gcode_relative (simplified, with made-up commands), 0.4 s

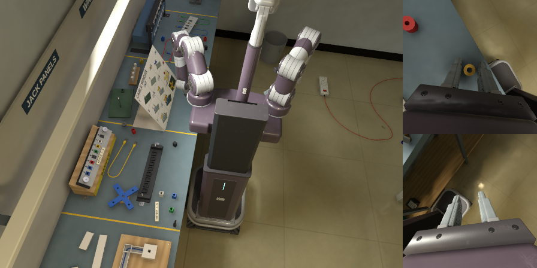R 305 -187 193, 34 37 -87, 73 -68 -1, 36. L 347 227 25, 41 -34 -85, -65 -76 -1, 35. Base. Camera -1006 120 1553, 57 2 -82, 12 -99 6

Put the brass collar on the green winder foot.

T2 G91 G1 X0.0 Y0.6 Z7.2 A0.0 B0.1 C0.0 S0.0
